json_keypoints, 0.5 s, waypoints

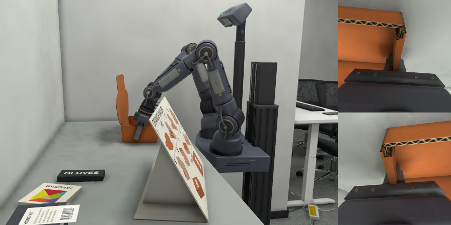R 472 -104 21, 32 -2 -95, 9 100 1, 10. L 494 139 32, 34 -3 -94, 9 100 0, 10. Base. Camera 454 1565 422, -8 -98 -19, -100 8 1
{"right": {"points": [433.7, -101.9, 134.3, 470.8, -119.0, 20.5, 473.3, -89.5, 20.8]}, "left": {"points": [453.8, 142.3, 144.6, 495.6, 153.9, 31.8, 493.0, 124.5, 31.6]}, "base": [0.0, 0.0, 0.000]}

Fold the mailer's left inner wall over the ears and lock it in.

{"right": {"points": [431.2, -102.9, 124.6, 470.8, -120.8, 11.8, 473.4, -91.6, 11.9]}, "left": {"points": [454.3, 142.7, 139.6, 496.3, 155.4, 26.6, 493.4, 122.1, 26.8]}, "base": [-0.1, 0.0, 0.000]}
